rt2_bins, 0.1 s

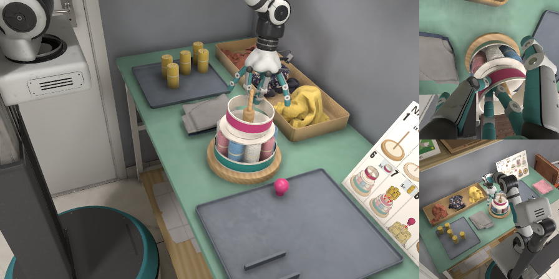R 616 -168 968, -18 -16 -97, -72 -65 24, 1, tips 0 -7 147, 89 -29 145, 5 6 150, -6 8 148, -92 -30 144. Base. Camera 91 -933 1574, 34 69 -65, 91 -42 3

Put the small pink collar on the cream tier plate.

0 128 128 127 128 127 128 255 128 128 128 128 128 128 128 128 128 128 128 128 128 128 128 128 128 128
